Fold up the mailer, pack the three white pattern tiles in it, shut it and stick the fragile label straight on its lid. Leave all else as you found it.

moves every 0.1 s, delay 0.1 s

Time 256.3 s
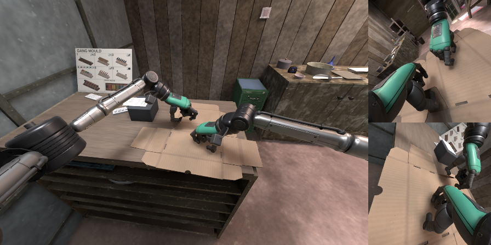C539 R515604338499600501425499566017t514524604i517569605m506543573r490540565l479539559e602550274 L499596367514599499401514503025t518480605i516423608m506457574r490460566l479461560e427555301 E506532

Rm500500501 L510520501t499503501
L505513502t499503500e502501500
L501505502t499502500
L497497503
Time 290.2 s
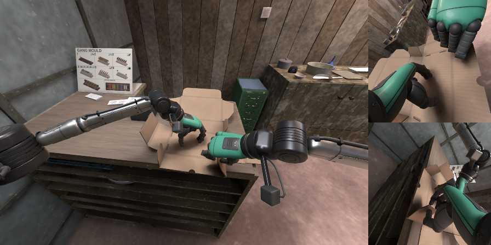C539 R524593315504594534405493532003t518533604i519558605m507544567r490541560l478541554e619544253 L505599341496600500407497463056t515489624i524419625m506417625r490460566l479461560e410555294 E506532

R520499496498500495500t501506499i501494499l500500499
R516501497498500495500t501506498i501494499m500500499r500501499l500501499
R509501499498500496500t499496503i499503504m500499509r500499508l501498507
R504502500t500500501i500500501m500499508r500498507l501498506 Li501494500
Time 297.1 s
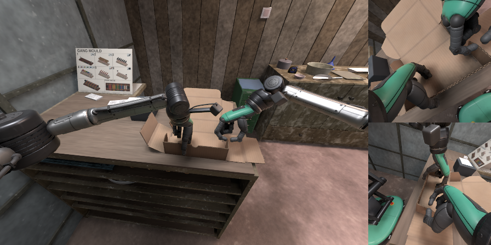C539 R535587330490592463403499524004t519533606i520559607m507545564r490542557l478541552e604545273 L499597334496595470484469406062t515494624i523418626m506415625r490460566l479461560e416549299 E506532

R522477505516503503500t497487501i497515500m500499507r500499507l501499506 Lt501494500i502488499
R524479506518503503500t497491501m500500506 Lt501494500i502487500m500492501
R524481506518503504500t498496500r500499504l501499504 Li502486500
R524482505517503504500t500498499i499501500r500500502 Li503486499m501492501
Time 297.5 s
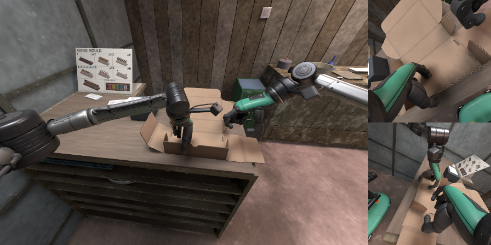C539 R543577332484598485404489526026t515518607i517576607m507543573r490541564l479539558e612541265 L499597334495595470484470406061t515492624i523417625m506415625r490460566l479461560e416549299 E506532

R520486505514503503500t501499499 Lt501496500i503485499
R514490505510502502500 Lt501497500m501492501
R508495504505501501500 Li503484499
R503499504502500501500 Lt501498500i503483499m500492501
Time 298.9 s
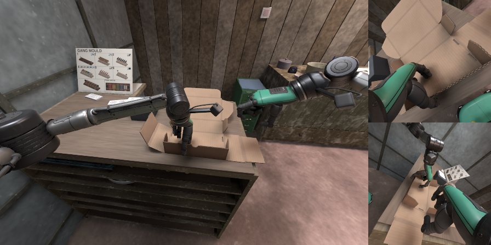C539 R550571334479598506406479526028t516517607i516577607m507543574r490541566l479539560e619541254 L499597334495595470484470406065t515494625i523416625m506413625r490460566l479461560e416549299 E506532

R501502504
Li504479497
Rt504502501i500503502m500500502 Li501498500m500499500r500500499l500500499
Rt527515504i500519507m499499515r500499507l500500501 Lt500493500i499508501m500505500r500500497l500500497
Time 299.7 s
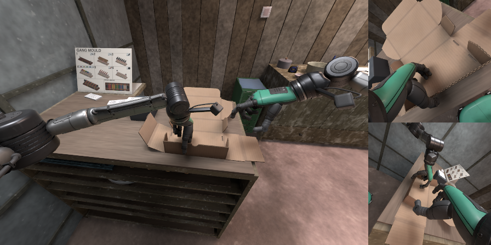C539 R550571334479598505406479526032t563549605i518618613m504574622r489550603l479540580e618541253 L500597335496596471484471406063t514493625i524413625m506417626r490460563l479461557e416549298 E506532

Rt486533479i504508493l489559485
Rt488515491i503505495m500510491l497524484 Lr500500497l500500498
Rt493505498i501504496m500507493r500509491l502507494
R499503503499500501500t496503499l501503497 Lt501497500i499505500m500499500r500499498l500499498
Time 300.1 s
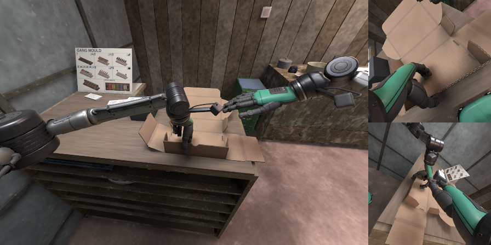C539 R550571334479598505406479526028t560602574i526642599m504648607r483638604l459620588e618541253 L500597335496596471484471406062t515492625i524413625m506417625r490460560l479460554e416549298 E506532

R499508506498500503500t497501500 Lt501499500i499504500m500498500
R497515509496500507500t498500501 Lt501500500r499499501l500500501
R496522513493500512500e493511511 Lt500501500m500498501r499500502l500501502
R494528516491500515500 Li499503501r500500503l500501503
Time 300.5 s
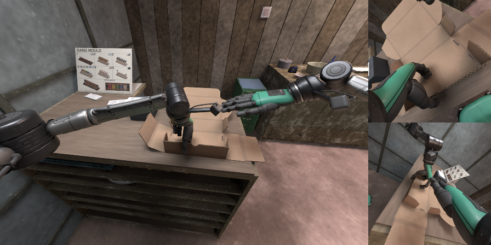C539 R549574335474597503407475527029t555604574i527644597m504653602r483645598l460623585e618543255 L500597335496596471484471406064t515493624i524413624m506415625r490459558l479459553e416549298 E506532

R494531518491500516500 Lr500500503
R493532518491500517500 Lt500499500r500500503l501500502
R493533518491500517500 Lt500499500l501500502
R493531515492499515500 Lm500498500r500500502
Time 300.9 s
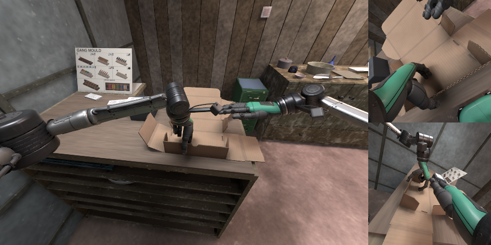C539 R546585341453588490415458531030t555604574i527644597m504653602r483645597l460623585e612551262 L500597335496596471484471406067t515496624i524413624m506415625r490459562l479460556e416549298 E506532

R494528510493499511500e478527513
R496523504495500507500e483524506 Lt500499500i500502501l500500501
R498520499498500504500e491519499
R499513495e498513496 Lr500500501
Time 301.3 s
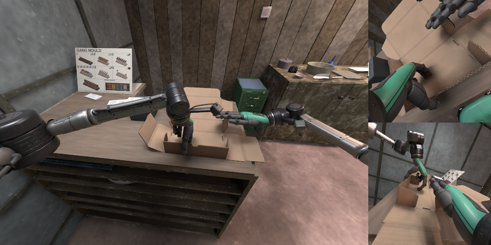C539 R543596345438577481423447535030t555604574i527644597m504653602r483645597l460623585e603562268 L500597335496596471484471406068t515497624i524413624m506415625r490459564l479460558e416549298 E506532

R499508491500498500500e502510493
R499504488499497500500
R499502486499496501500r499499502
R499501484499495501500r499498502
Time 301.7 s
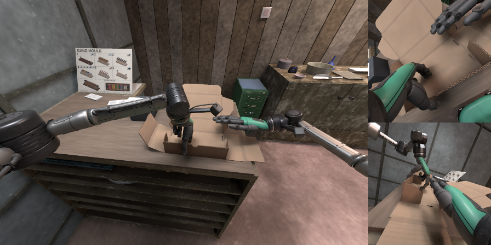C539 R543598342437575481424444533030t555604574i527644597m504653602r483646596l460625583e603566265 L500597335496596471484471406069t515497624i524413624m506414625r490459565l479460558e416549298 E506532

R500502483499494501500r499498503l500498503
R500504484498493501500 Ll500501501
R500506484498492502500r500499500
R500508484498493502500r500501498l500496506
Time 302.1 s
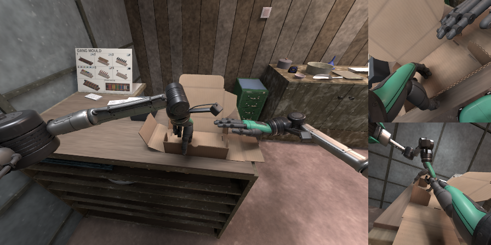C539 R543597336436574477423442527030t555604574i527644597m504653602r482645598l460627580e605567262 L500597335496596471484471406069t515497624i524413624m506414625r490459565l479461558e416549298 E506532

R499511484498494501500r500501499
R499513487499495500500l500494508
R499515490501496499500l499493509
R499516495504498498500r500501499
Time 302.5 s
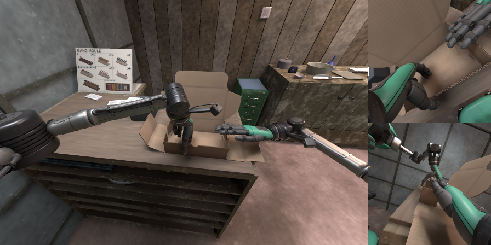C539 R543599329436572473423439519030t555604574i527644597m504653602r482646597l462627580e606569261 L500597335496596471484471406069t515497624i524412624m506414625r490459565l478461559e416549299 E506532

R499516502508499497500l497493508 Li499503501
R500516507511500496500l497493507 Lt500497500l501499499
R500517510513500496500l496493507e500500500 Li499504501
R499516510512500496500l496492507 Lt500497501m500501500r500500499
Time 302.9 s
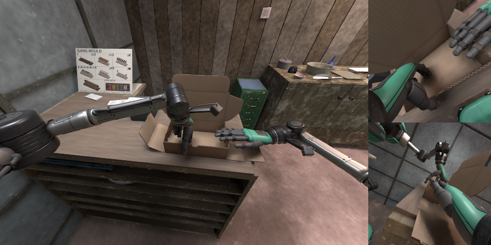C539 R543603329437576483422438508030t555604574i527644597m504653602r482646596l463625583e606570259 L500597335496596471484471406069t515497624i524412624m506414625r490459565l479461559e416549299 E506532

R498516508508500496500l495491508 Ll500500499
R498515506503500497500i500499501l495492508 Lm500500501
R498515504l494492507 Lt501496500i499505501m500501500
R498514503496501497500i501496505 Lt501492500i499507501m500502500r500500498l500500498
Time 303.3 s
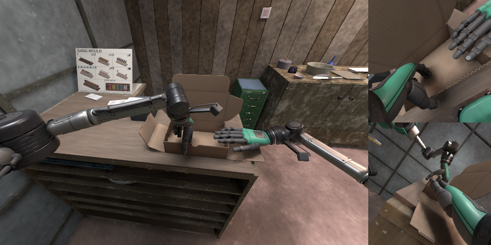C539 R542606333438579497421438497031t555604574i526647592m504653602r482646596l462623584e606570259 L500597335496596471484471406068t515496624i524412624m506414625r490459564l479460558e416549299 E506532

Ri501495506l494492508 Lt501491500i499508501m500503500r500500497
Ri502494507l494492508 Lt500494500m500503500l501500498
Lt500497500r500500497l500499498
Ri503495506l494491509 Lt500499500i499507501m501500500r500499498
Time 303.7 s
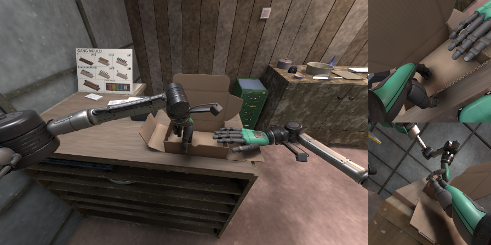C539 R542606333438579498421438497031t555604574i525646594m504653602r482646596l461625582e606571259 L500597335496596471484471406061t515491624i524411625m506417625r490459561l479460556e416549299 E506532

Ri503495506 Lt500501500m500499500r500499500
Ri504495506 L497513498i499506501m500498500r500500502l501501501
R500514502i504494506 L498511498t500501500l501501502
R500516502i503494507l495490510 L498505498r500501502l500501503
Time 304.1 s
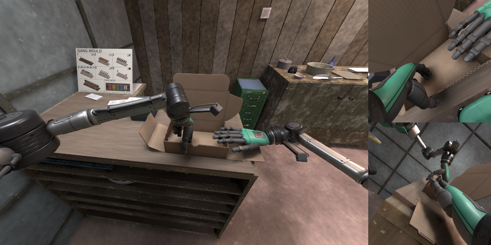C539 R542606333438579498422438497030t555604574i526645594m504653602r482646596l459625582e606571259 L500597335496596471484471406063t515492624i524411625m506417625r490459561l479460555e416549299 E506532

R500517501l495490511 L499497499494499502500r500500502
R501518501i502495506l496489511 L499485500i499501500m500498500
R501518501l496487513 L501470501498499501500i500497500m500497500r500500502l500500502
Ri502493508 L499466501500502500500t500497500i500501500m500501500r500501503e498483501
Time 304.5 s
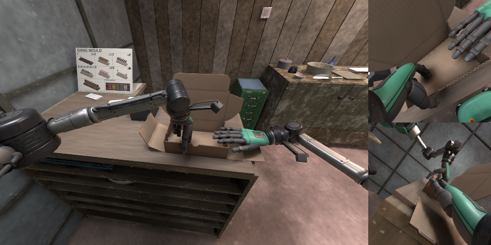C539 R542606333438578498422438496031t555604574i527646593m504653602r482646596l459626581e606571259 L499594334495594467485467407062t515493624i523416625m506415625r490459563l478461557e417548299 E506532

Rl496486514 L495468501502505499500t500492500i500505500m500505500r500500501l501500501
R502518501i502491510l496485514 L489476502504509498500t500497500i500501500m500501500r500500501l501500501
Ri502491511 L485485503507513496500i501500500m500501500
Ri502490511 L482491505508515495500t500502500i500499500m500499500
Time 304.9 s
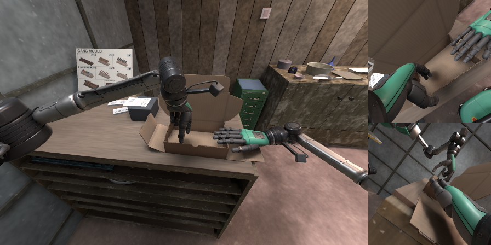C539 R541607333437578498422437496030t555604574i527646594m504653602r482646596l460625583e606571259 L497581333494596471479471407055t515488624i523417625m506417625r490460565l479461559e414543299 E506532

Ri502491510l494485513 L481494505509516495500
Ri501490512 L481494505509516495500
L481494505509517495500
Ri502489512 L481493505509517495500
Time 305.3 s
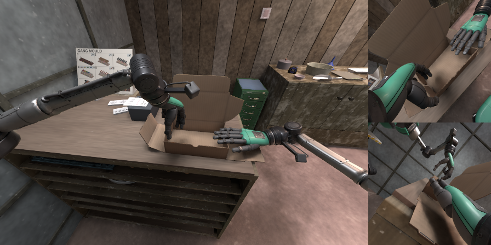C539 R542606333437578498422437495031t555604574i527646594m504653602r482646596l461623585e606571259 L489577335497599485456485411058t515489624i523416625m506417625r490460566l479461560e402544291 E506532

Ri503489512 L481494505509516495500
Rl493486512 L481494505509516495500
Ri504490511 L481495505509516494500
R502520501i504489511l493485512 L480496507508516494500
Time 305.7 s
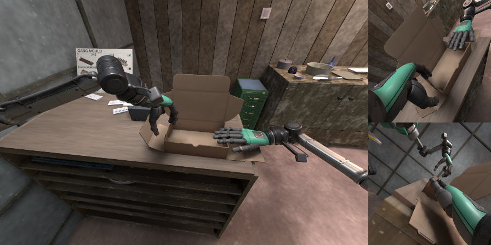C539 R542606333437578498422437495030t555604574i525644596m504653602r482646596l461623585e606571259 L481574336502600500436501423058t515490624i523416625m506416625r490460566l479461560e390544281 E506532

Rl493485512 L480498508506517493500
Ri504489511 L480500509505517492500
Ri505489510l492486511 L480501510504517491500
Ri505490510 L479502512504517491500
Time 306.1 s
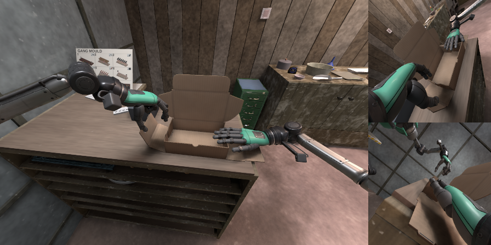C539 R541606333437578499423437495029t555604574i526643597m504653602r482646596l461622586e606571259 L473572338514599508420516441058t515490624i523416625m506416625r490460566l479461560e382545271 E506532

Ri504489510 L479502512504517490500
Ri504489511l492487510 L479502512504517490500
Ri504490510 L480502512504517491500
L480503512504517491500e501505501
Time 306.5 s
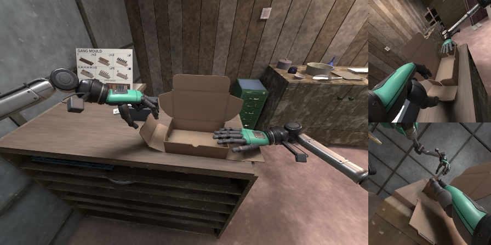C539 R541606333437578499423437495029t555604574i527642597m504653602r482646596l460622586e606571259 L464572341529595509412531463058t515490624i523416625m506416625r490460566l479461560e379546265 E506532

Ri503489511 L481505512504516490500
L484507512504514488500
Rl493487511 L487512512503511485500
L489516512502508483500
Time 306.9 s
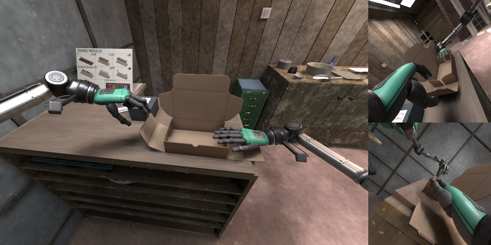C539 R541606333437578498423437495029t555604574i527643597m504653602r482646596l459623585e606571259 L456572345545589507412546485058t515490624i523416625m506416625r490460566l479461560e380549266 E506532

L492519512502506482500
L493520512501505482500
Rl494486512 L494520512501504483500e516528509
Ri503489512 L495517510501504486500e517528508
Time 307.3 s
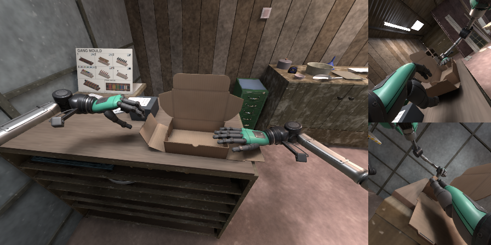C539 R541606333437578498422437495029t555604574i527643597m504653602r482646596l459623584e606571259 L453578348567574504426567495058t515490624i523416625m506416625r490460566l479461560e383557269 E506532

L497513507500503490500e514521506
L499508506500502494500e509513504
Rl494485512 L501504505e505508502
hold
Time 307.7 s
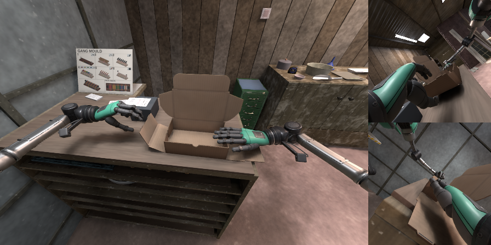C539 R542606334437578498423437496030t555604574i527645596m504653602r482646596l459623584e606571259 L451583350578562502438578499058t515490624i523416625m506416625r490460566l479461560e389566271 E506532

Ri503487513 L502502503499500500500
hold
Rl494486511
Rl495486511
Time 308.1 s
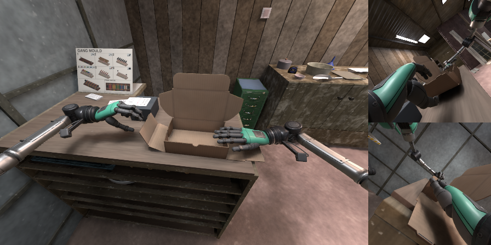C539 R542605333437577498423437496029t555604574i527643597m504653602r482646596l459622586e606571259 L451583350579561502439579499058t515490624i523416625m506416625r490460566l479461560e390567272 E506532

Ri503490510
Rl495486512
Ri503490509 L501502505
Ri503490509 L502503507
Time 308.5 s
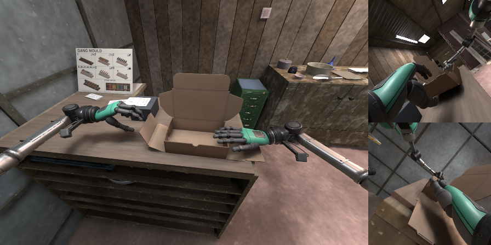C539 R542606333437577498423437496029t555604574i526643597m504653602r482646596l459622586e606571259 L451583350579561502439579499058t515490624i523416625m506416625r490460566l479461560e390567272 E506532

Ri503490509l496486512
Ri503490510
Ri503491509
hold
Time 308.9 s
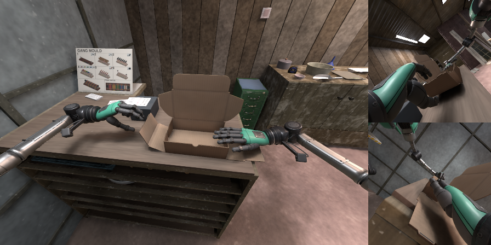C539 R541606333437578499423437495029t555604574i526643597m504653602r482646596l460623585e606571259 L452583351579561502439579499058t515490624i523416625m506416625r490460566l479461560e390567272 E506532

Ri503490510 L501503503
L499511504500500503500
L497520504499500506500e504506499
L502523503499500507500e506511498
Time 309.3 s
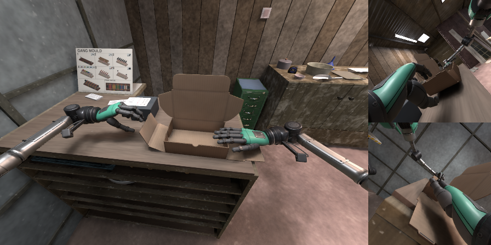C539 R542606333437578498422437495029t555604574i527643597m504653602r482646596l461623585e606571259 L451586351577563502437577499058t515490624i523416625m506416625r490460566l479461560e390568272 E506532

L510520501t500497500i500502500m500502500e507514497
L517512500500500497500i500501500m500501500e509517496
Ri504490511 L522504499500500490500t500488499i500505499m500505499r500500499l500500499e512522495
L526502499500500489500t501480497i500510499m500509498r500500497l500500497e516525495
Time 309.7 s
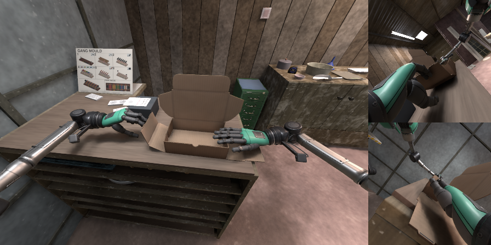C539 R541606333437578498422437495029t555604574i527643597m504653602r482646596l461623585e606571259 L455592350577564502436577499054t515487624i523418625m506418625r490460566l479461560e394573272 E506532

Rl495486512 L530504499500500492500t501479496i499511499m500511498e516523495
Ri503489512 L532504498500500495500t500508501i500498501m500499501r500500501l500500501e513516496
Ri503488512 L531503498499500497500i501492502l500500502
Rl495487511 L529498499499500498500i501491501
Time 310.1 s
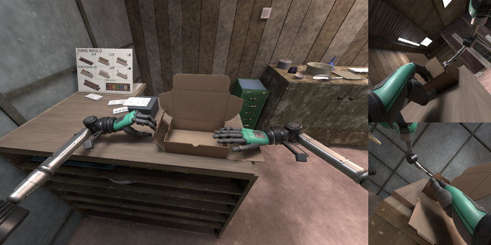C539 R542606333437578498423437496030t555604574i527645595m504653602r482646596l461622586e606571259 L467592348584555503445584499036t516476623i523424625m506424624r491460564l479461558e400582270 E506532

L527495499i501496500l500500501
L525490500500502503500m500499500
L524489500500504506500
L523490501500505511500i501500500
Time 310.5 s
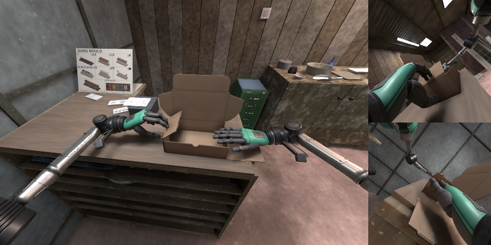C539 R541606333437578498423437496029t555604574i527643597m504653602r482646596l461622586e606571259 L477588347583556501444583500051t515485624i524418626m506421625r490460566l479461559e402584270 E506532

L521495501500505515500t500497500i500501500m500502500
L516499501501504518500i500505500m500503500
Rl495488510 L512502502501504519500i499505500e496480515
Rl494488510 L509504502501503520500i499501500m500500501
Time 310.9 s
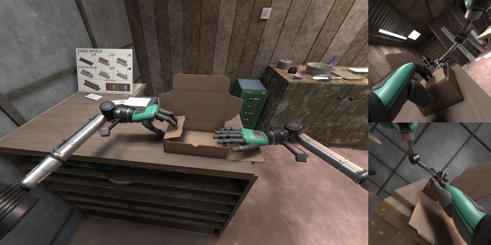C539 R541606333437578498423437496029t555604574i527643597m504653602r482646596l461622586e606571259 L484586345569572496428569505046t515483624i524421626m506423625r490460566l479461560e402579276 E506532

L507506503501503520500t500493499i499501499m500502500r500500499l500500499
L507507502502504520500r500500497l500500497
L507507502502504520500t500493499i500503499m500504499
L506508502501503519500
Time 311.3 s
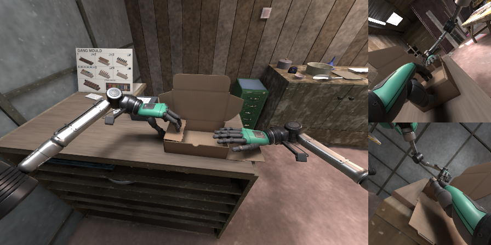C539 R542606333437578498423437496029t555604574i527643597m504653602r482646596l461623585e606571259 L485588345545589496412546511041t515480624i523423625m506424625r491460564l478461558e402571282 E506532

L505509502501502517500i500502501l501499499
Rl494489510 L504511502501501514500t500495500m500502500
L502511503501501512500i500501500
L501511503501500512500t501495500i500502500m500503501
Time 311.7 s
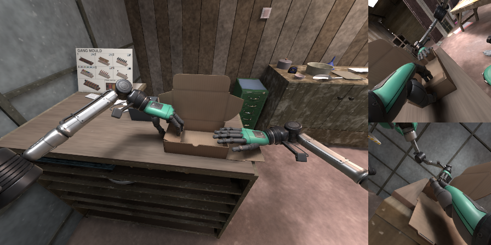C539 R542606333437578498423437496029t555604574i527644597m504653602r482646596l461623585e606571259 L485591345524597497404524514037t515478624i523425625m506427624r491460563l479460556e404566287 E506532

L501509503501500513500
L501507503502500513500t500496500i500502500m500504500
L501506503502500513500t500496499i500503499m500504499
L500506503501500513500t500495499i500503499m500504499
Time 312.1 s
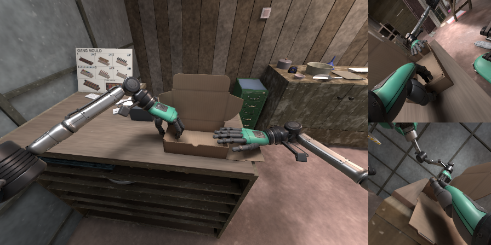C539 R541606333437578498423437496029t555604574i527644597m504653602r482646596l461624584e606571259 L485594345506600500401506514031t515474624i523427625m506430625r491460563l479460556e406563290 E506532

L501505503501500511500t500494499i500503500m500504500r499499499
L500503503t500495499m500504500
Rl494487511 Lt500494499i500503500m500504499l500500499
L498502504498500494500t500493499i500504500m500505499r500500499e495500496
